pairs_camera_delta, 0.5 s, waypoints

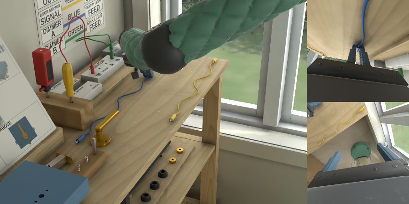R 287 -393 1669, 2 88 48, 66 -37 65, 110. L -18 -101 1822, 24 46 85, -92 -16 35, 12. Camera 795, -2 -88 -48

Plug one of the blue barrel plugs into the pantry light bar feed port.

R: position x=+0 y=+0 z=+0 | L: position x=-1 y=-24 z=-11 rotation rx=-2.5 ry=+0.2 rz=+4.2 grip=-12
